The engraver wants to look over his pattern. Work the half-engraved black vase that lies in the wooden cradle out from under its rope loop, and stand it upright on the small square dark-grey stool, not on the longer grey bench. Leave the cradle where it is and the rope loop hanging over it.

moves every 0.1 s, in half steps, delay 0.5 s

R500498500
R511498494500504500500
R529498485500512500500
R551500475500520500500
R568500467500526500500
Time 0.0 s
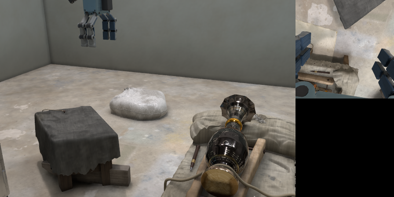C520 R458543509500600500539499592120

R577498460500530500500
R585498457498532499500
R589502454498532499500
R590502455499534497500
R590502455499534497500
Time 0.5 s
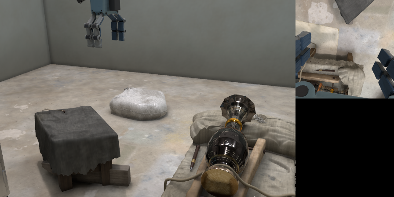C520 R469543504500600501552500586120

R589504454501534498467
R590506455501534498500
R590506455498534499500
R589508454498534499500
R589512454499534497500
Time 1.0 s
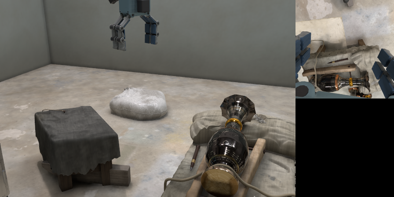C520 R493544492500600500576500565120

R588514456499534497500
R588518456499534497500
R588522456501534498500
R587526458500534500500
R584532459498532499500
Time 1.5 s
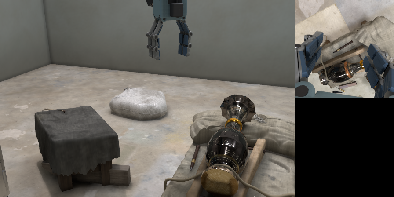C520 R518546479500600500593500537087

R580540459499532497500
R577548460499534497500
R571556464499534497500
R560562470501532498500
R548566476500530500500
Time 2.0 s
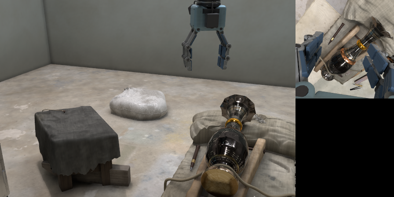C520 R542554467499600500600501505087

R533560484498524499500
R520548489499518497500
R511530494501512498500
hold
R499500502
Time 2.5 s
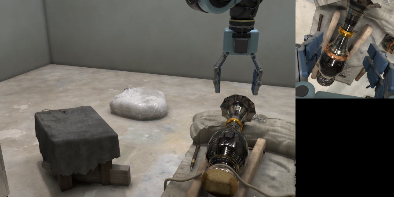C520 R560570458499600500597501474087

hold
hold
hold
hold
R499494502
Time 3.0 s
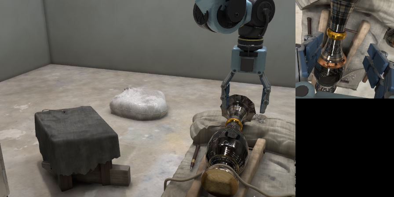C520 R564578456500600500594500465087

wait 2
R497502501
R488516501
R481532503
R481544503
R481552503
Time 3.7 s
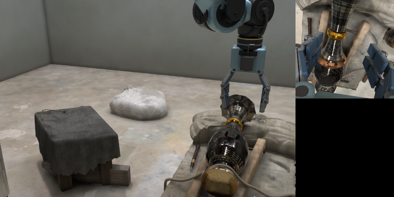C520 R564577456500600500594500465087

R486552502
R490548502
R496542500
R497534501
R500524500
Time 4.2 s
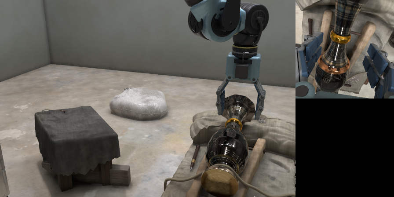C520 R560585457500600500594500465087

R500516500500502500460
R498510499500502500460
R497504501500500500460
R499500502500500500460
R500498500500500500460
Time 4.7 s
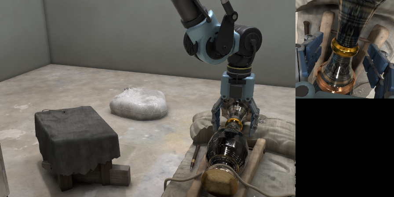C520 R558598457500600500594500465087

R500498500500500500490
R500498500498500499490
R499496502498498499490
hold
hold
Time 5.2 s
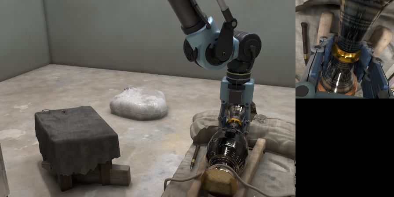C520 R558600457500600500593500464046

hold
R498480499508498497500
R497462497516498494500
R497448492521498492500
R497438488524498491500
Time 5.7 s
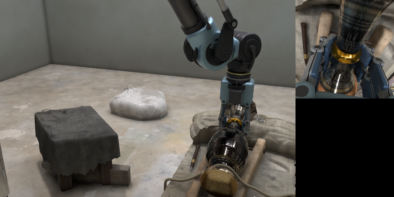C520 R558600457500600500593500464044

R496428485527496488500
R494424480533494486500
R491422476535496485500
R491424472533498484500
R490428469533496484500
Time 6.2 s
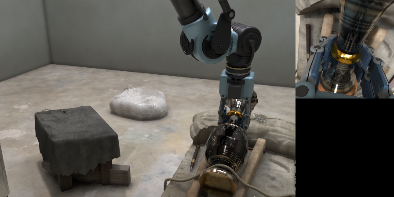C520 R557591456505599515593501463044

R491430467533496484500
R489434466533498486500
R490438469533498486500
R490440474533498484500
R491444476533498484500
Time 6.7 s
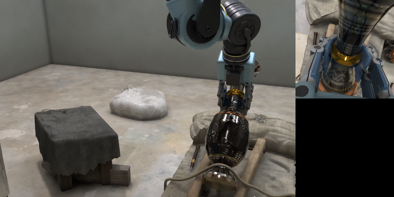C520 R555571449517587545593501463044

R494448484533498486500
R497448492534498487500
R503442508532500488500
R507436523529500489500
R510434531521500492500
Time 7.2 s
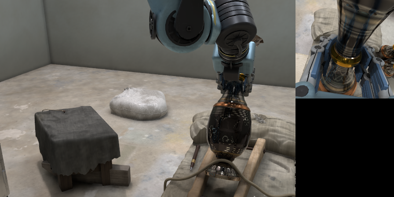C520 R552556442527565571593500464043

R510440531513500495500
R504460520
hold
R500494500
hold
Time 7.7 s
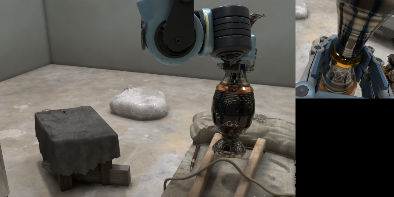C520 R554541445533538586594500465042

R500496500500500500500
hold
hold
R478492514500494500500
R456488529500488500500
R440486541500482500500
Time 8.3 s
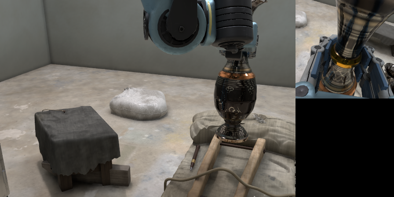C520 R555536448533536587594500465042

R431486546500478500500
R422484552500476500500
R412484559501474498500
R408486562503472499500
R408490562503470499500
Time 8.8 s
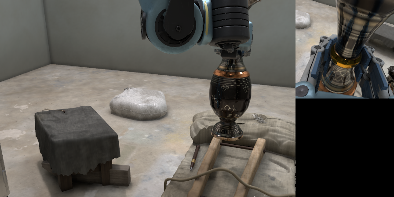C520 R550535451529535589595500469042

R409492560502470501500
R408492562502470501500
R408492564503470499500
R407494561501470498500
R407498561500470500500
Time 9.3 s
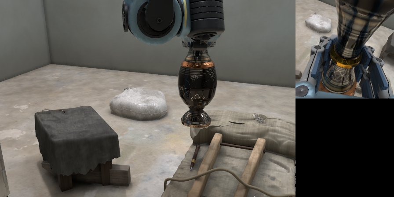C520 R526532467506534594600500493042

R407498561502470501500
R408500562503470499500
R409502560501472498500
R409502560500472500500
R407504561500470500500
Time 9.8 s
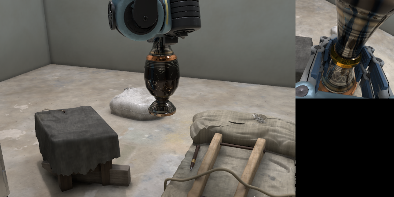C520 R501532484480532593598500521042

R408506562500470500500
R409508560500472500500
R409512560500472500500
R409514560499472497500
R409516560499472497500
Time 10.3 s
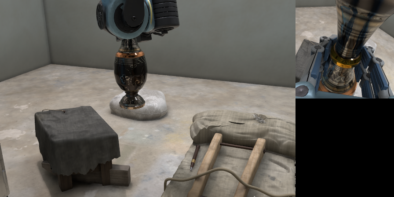C520 R479533499459530586590500543042

R410518558500472500500
R412524559500472500500
R415530558500472500500
R418536555498474499500
R424542551499476497500
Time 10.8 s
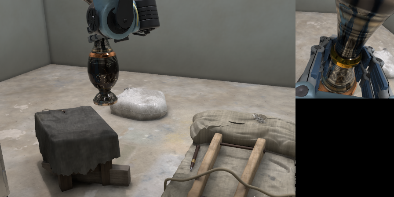C520 R452537517436530570574500568042

R434548545501480498500
R449550536500484500500
R465550524498488499500
R478546514499492497500
R488536508
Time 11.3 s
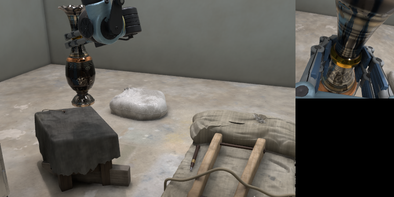C520 R430545531421529553556500583042

R494526504
R499512502
hold
hold
hold
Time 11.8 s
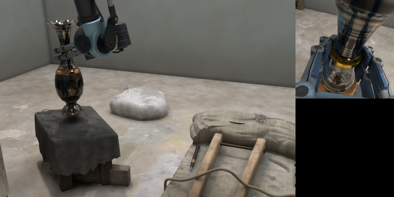C520 R418558540414530542544500590042

R498500499
R498504499
R500508500
R500508500
R500508500
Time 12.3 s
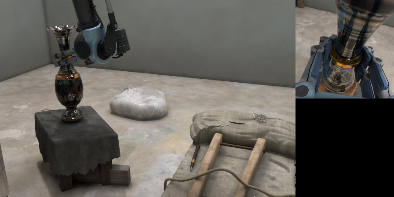C520 R417562540414530542544500590042

R500508500
R500496500
hold
hold
hold
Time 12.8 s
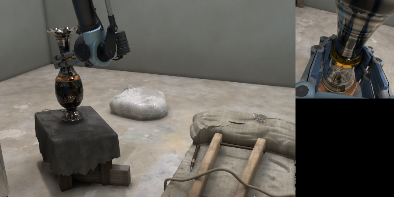C520 R417564540414530542544500590042

hold
hold
R499500502500500500516
hold
hold
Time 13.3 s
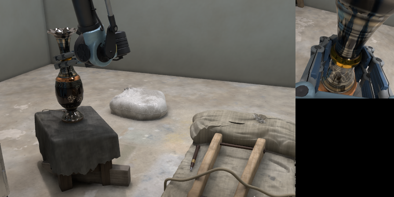C520 R417564540414530542544500590042

R498500499
R498500499500500500507
hold
hold
hold
R505498498500500500532
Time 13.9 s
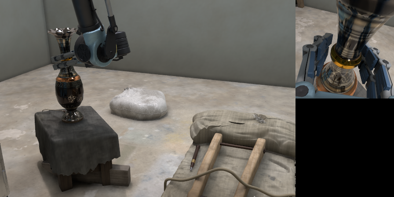C520 R417564540414530542544500590061

R522492490
R540484481
R556476473
R568470467
R573464465
